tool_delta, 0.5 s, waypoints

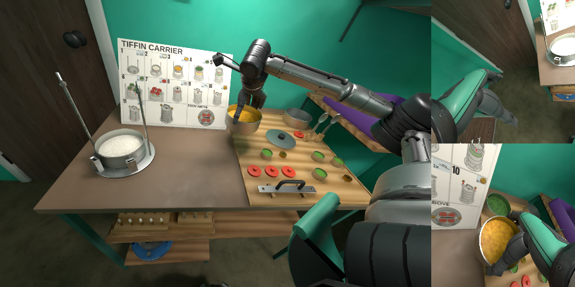R 137 269 483, 0 100 -1, 48 1 88, 96, tips 16 -21 118, 21 115 118, 4 115 120, -13 112 118, -28 107 100. L -398 146 59, 0 100 0, 56 0 -83, 96, tips 15 12 123, 21 -106 124, 4 -106 125, -13 -107 122, -28 -104 102. Base. Head -35 29. Camera 393, 10 66 75, 99 -15 0

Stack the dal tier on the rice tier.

R562428428500500484500t497515504i500489504m500491502r501495501l500501500 L500501501 B500500500 E501500
